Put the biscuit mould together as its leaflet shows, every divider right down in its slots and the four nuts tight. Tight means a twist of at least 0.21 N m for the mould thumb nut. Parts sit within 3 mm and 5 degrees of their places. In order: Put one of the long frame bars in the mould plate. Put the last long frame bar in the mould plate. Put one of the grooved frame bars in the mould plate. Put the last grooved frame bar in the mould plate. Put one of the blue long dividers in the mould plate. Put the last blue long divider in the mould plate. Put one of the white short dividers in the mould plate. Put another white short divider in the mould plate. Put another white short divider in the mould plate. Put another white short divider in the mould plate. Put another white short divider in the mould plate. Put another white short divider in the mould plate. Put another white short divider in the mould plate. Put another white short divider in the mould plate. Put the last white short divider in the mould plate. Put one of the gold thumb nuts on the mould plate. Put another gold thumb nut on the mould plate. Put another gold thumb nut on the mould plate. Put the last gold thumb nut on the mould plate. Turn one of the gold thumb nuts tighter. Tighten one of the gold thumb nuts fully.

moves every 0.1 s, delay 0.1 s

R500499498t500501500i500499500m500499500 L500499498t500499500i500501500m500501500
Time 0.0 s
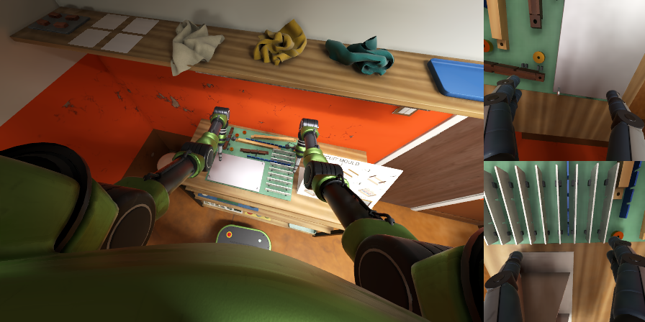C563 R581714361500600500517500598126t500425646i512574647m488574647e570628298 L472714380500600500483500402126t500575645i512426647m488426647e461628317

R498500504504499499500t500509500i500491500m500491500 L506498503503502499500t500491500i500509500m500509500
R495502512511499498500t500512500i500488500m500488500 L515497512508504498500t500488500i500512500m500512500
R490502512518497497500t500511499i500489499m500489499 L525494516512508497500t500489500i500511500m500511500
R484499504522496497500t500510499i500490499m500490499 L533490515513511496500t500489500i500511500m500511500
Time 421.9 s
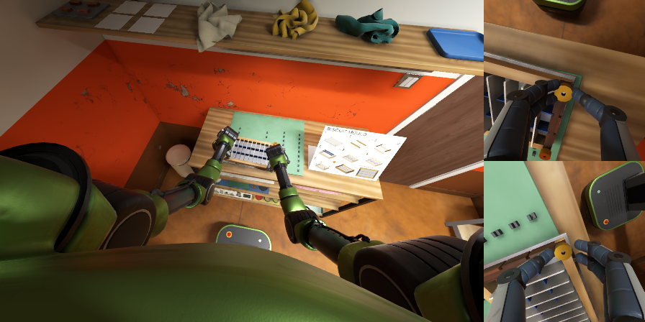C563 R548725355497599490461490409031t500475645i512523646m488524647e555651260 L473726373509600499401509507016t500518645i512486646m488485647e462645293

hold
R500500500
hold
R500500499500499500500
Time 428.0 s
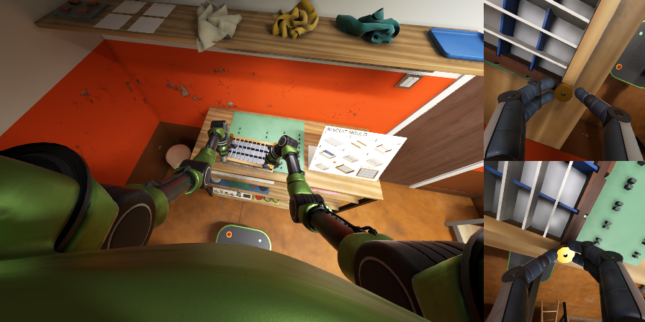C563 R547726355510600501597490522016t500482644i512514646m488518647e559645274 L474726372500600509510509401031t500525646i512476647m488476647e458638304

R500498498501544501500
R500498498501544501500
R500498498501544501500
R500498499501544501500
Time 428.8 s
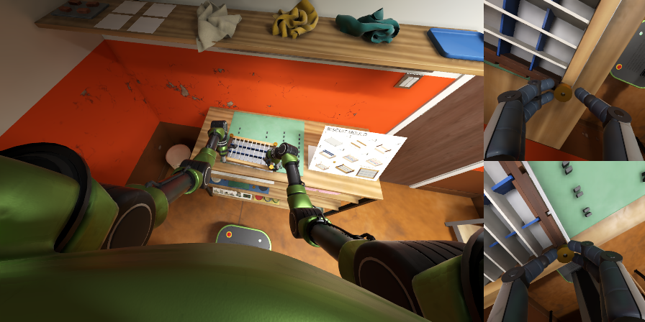C563 R547726355507600494577491437016t500482645i512513646m488517647e558650263 L474726372500600509510509401031t500525646i512476647m488476647e458638304

R499498499501544500500t500522490i500484493m500476489
R499498499501543501500
R500498499502543501500
R500498500502535501500
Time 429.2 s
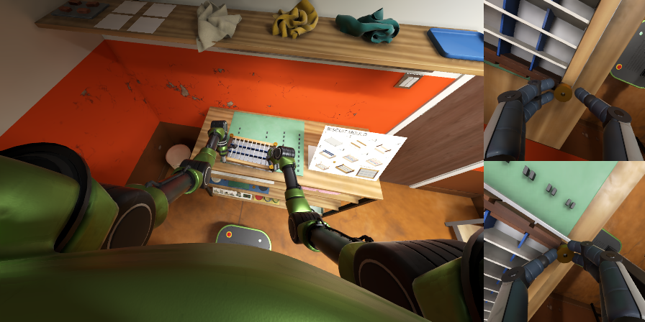C563 R548726355504600491542490410016t500482645i512513646m488517647e557651259 L474726372500600509510509401031t500525646i512476647m488476647e458638304

hold
hold
hold
hold
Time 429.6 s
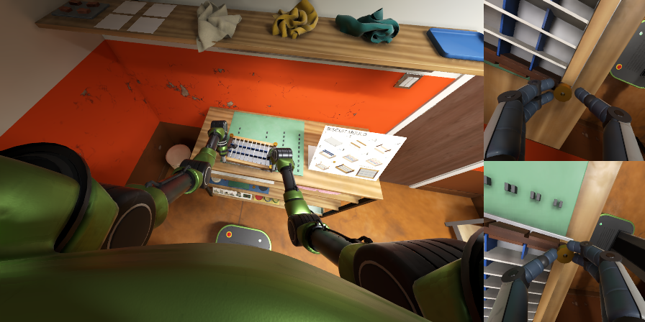C563 R548726355501600491519491402016t500482644i512512645m488517647e556651258 L474726372500600509510509401031t500525646i512476647m488476647e458638305

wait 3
R498497499501498500500t500516494i500490496m500483493 L500499499500502500500t500495500i500505500m500506500
R498497499501493500500t500505498i500497499m500495498 L500499499500507500500
R497495498500475500500t500499500i500501500m500501500 L499499499501516500500t500495500i500505500m500506500
R497493498500456500500t500498500i500502500m500502500 L499499499501525500500t500495500i500505500m500506499
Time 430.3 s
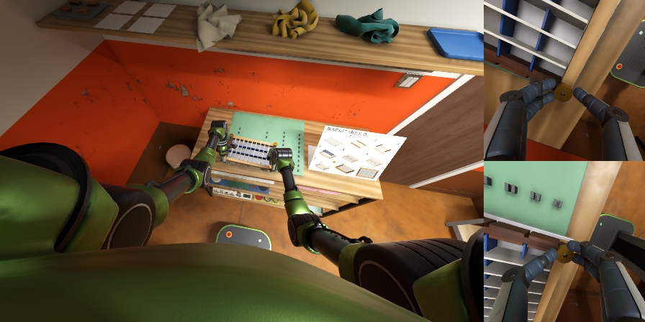C563 R548726355502600491520491402017t500481645i512513646m488518647e556651258 L474726372500600509508509401024t500521646i512480647m488480647e458638305

R497493499500440500500t500498500i500503500m500503500 L499499499501533500500t500499500i500505500m500501499
R497493499501430500500t500498500i500505500m500505500 L499499499500538501500i500505500
R498495499501425501500t500497500i500508500 L499499499500540501500t500500499i500505500
R498497500501423502500t500497500 L499499499500541501500t500495498i500502499m500503499
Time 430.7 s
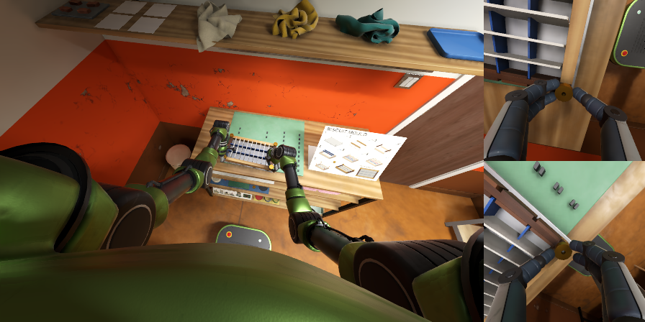C563 R548725355507599492566489425025t500477645i512517646m488521647e558651261 L474726373503600509479510403021t500521646i512484647m488481647e460638305

R499498500500423502500t500499500 L499499499501541500500t500485495i500509496m500510497
R499498499500423502500 L498499500501541500500t500481493i500512495m500513496
R499498498500423501500t500501500 L498498500501541500500i500512495
R499498498499423501500 L499498501501541501500t500480492i500514494m500514495
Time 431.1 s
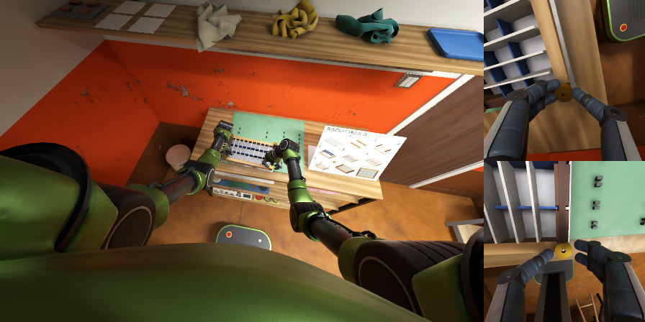C563 R547724355510599500599490496032t500475645i512523646m488523647e558647269 L473726372507600507440510421018t500519645i512485647m488483646e461639303

R500498498499422501500 L499498501501541501500t500478490i500516493m500516494
R500499498499423500500 L499498502501541501500t500476489i500518492m500518493
R501500498499423500500 L500498502501541500500t500475488i500519492m500519492
R500501498499423500500 L500498502501541500500
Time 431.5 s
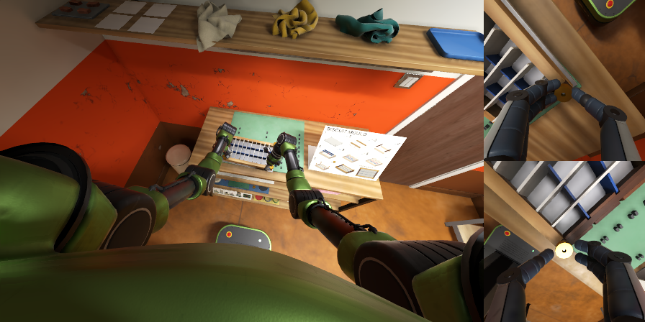C563 R548724355507599508571490570031t500475645i512523646m488523647e558643279 L473726372509600504412510453017t500518645i512486646m488483646e462641299

R501502498498423499500 L500498503501541500500
R501504498498424499500 L500498503502541500500
R501503498498441499500 L501498503502541500500
R500502498499463500500 L501497503502541500500
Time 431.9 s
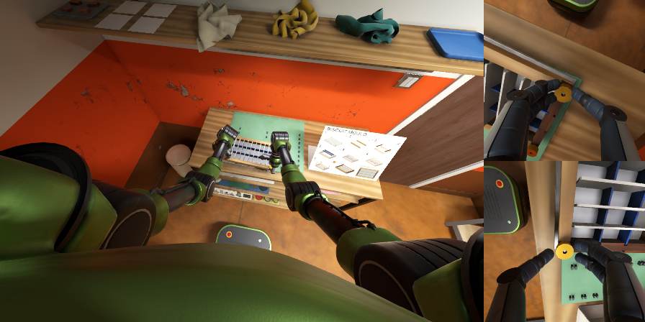C563 R548725355500599510498490599031t500475645i512523646m488523647e554639285 L473726373510600499401510495016t500518645i512486646m488483646e462644294

R500500499 L502497503502541500500
L502497503502541500500
R500500499500498499500 L502498503502541500500
L503498503502541500500
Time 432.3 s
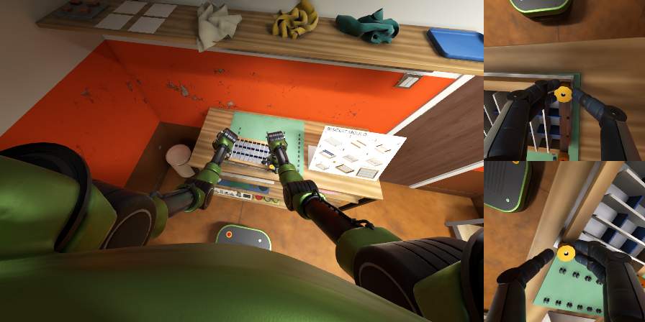C563 R548726354497600508467491594031t500475645i512523646m488523647e553639285 L473726373509600496408510537016t500518645i512486646m488483646e460647288

R501499499 L503497503502541499500
L503497503502541499500
L504497503501541499500
L504497502502541499500
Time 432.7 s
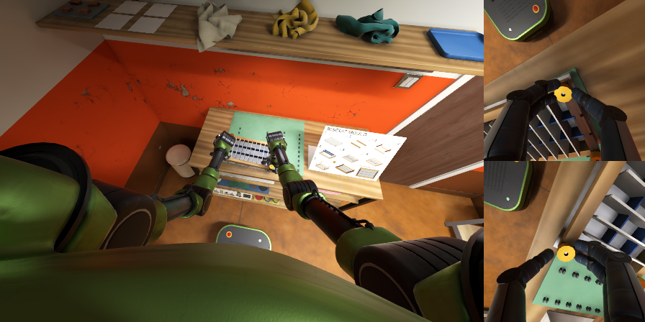C563 R548726354498600508466491594031t500475645i512523646m488523647e553639285 L473726373506600493432510572016t500518645i512486646m488483646e459649283

L504497502502541499500
L505497502502541499500
L505497501501541499500
L506497501501541499500
